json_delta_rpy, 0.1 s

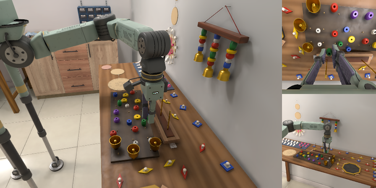R 690 -312 92, 0 0 -100, -1 100 0, 18. Base. Camera 564 -737 468, 18 82 -54, 98 -21 1

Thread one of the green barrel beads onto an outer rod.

{"arm": {"position": {"x": 9.0, "y": -0.8, "z": 16.6}, "grip": 0.14}}
